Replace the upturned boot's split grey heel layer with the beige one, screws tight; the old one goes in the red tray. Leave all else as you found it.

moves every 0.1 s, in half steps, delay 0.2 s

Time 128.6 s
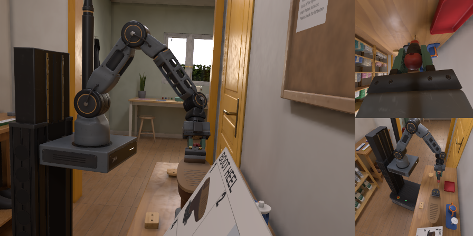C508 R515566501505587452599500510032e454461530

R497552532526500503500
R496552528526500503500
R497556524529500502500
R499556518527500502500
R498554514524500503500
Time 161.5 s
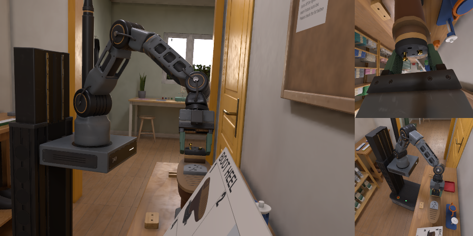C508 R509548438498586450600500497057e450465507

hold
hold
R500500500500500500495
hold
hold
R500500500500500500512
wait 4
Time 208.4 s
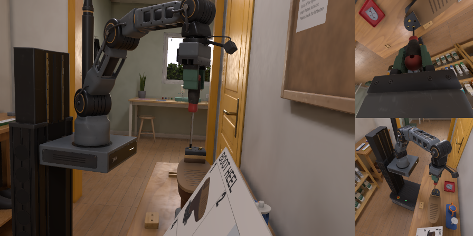C508 R506506443501600500448500415031e446465502

R498506501502606501500
R497506503500606500500
R497506503502606501500
R499506502502606501500
R499506502502608501500
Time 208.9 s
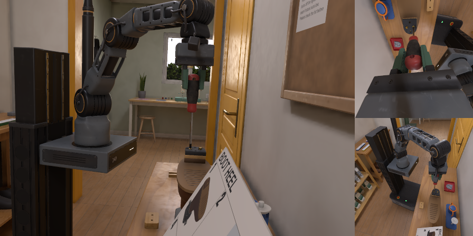C508 R506506444501600499400501497031e445464503

R499506502502608501500
R501506502502608501500
R501506502502606501500
R501506502502604501500
R501506502502606499500
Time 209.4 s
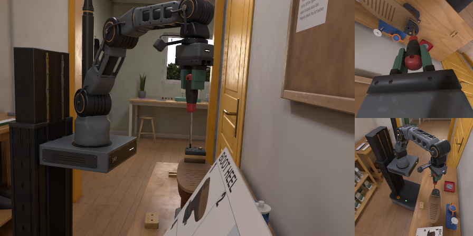C508 R506506444500600499445501583031e445464503

R501506502502606499500
R504506501502598501500
R504506501502560501500
R502506501502522501500
hold
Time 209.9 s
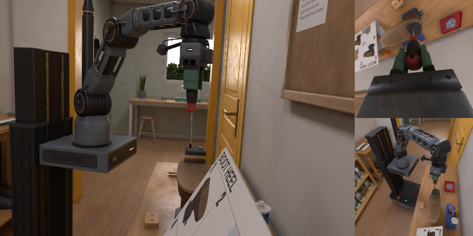C508 R506506445500600499537501593031e445464503

R500506500502502501500
R500504500
R500498500
R500492500502494501500
R499492502500456500500
R498496501500416500500
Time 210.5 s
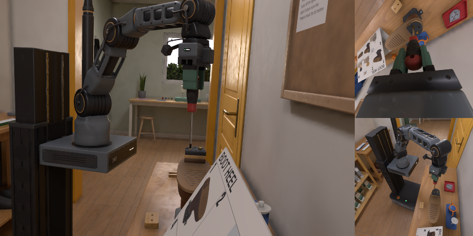C508 R506506445500600499546500589031e445464503

R496500499499400502500
R497500497499398502500
R499500498500396500500
R499500498500398500500
R499500498499398502500
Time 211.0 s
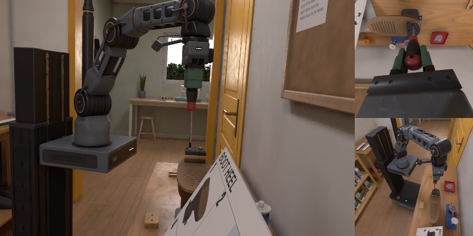C508 R506505445500600500475500597031e445464503

R499498498499396502500
R501498498500396500500
R501500498500396500500
R501500498499398502500
R501500496499396502500
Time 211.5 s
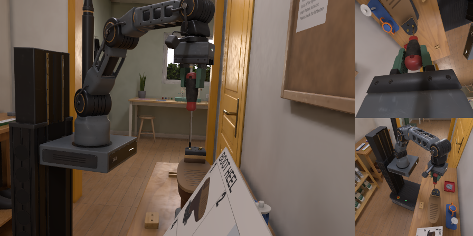C508 R506505444500600500405500531031e445465502

R503500497500396500500
R502498499500398500500
R502498501499396502500
R502500501499396502500
R504500501500396500500
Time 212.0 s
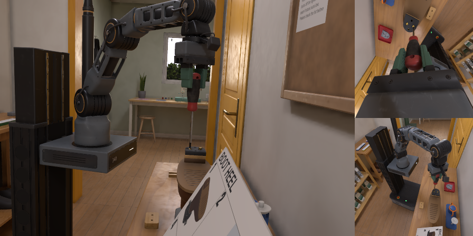C508 R506505443500600500422500438031e446465502

R502500501500396500500
R502500501500398500500
R502500501500396500500
R501500502498396501500
R501498502498396501500
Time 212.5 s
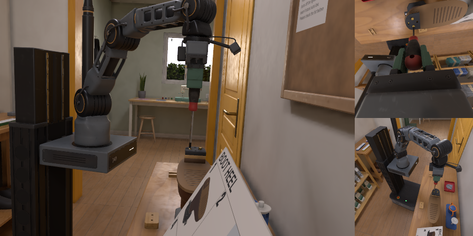C508 R507505443500600500511500401031e446466501

R501498502500396500500
R501502502500404500500
R499506502500440500500
R499510502500488500500
R501508498500542500500
